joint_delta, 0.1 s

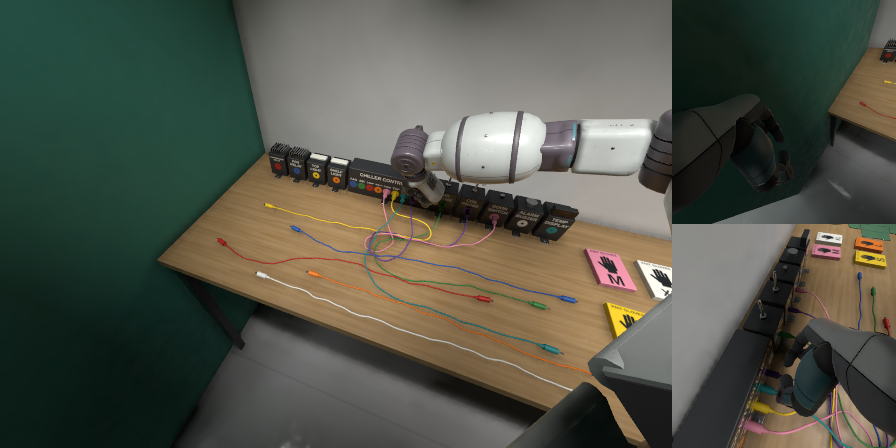R joints 100 71 -100 103 -120 86 7, 648 -561 80, 52 -8 -85, -69 -63 -36, 5, tips 22 41 133, 26 78 136, 9 55 82. L joints 115 87 -68 124 88 -87 51, 538 417 440, -14 -17 -98, -97 -19 17, 6, tips 24 -39 133, 26 -78 135, 9 -54 93. Torso joints 490. Base. Head -27 47. Camera 180 -37 655, 61 -31 -73, -45 -89 0

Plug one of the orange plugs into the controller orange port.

R520506498558463551450502t502498500i500500500m500500508 L500499500499499500500501t500500500i500501500m500500500 B500500500
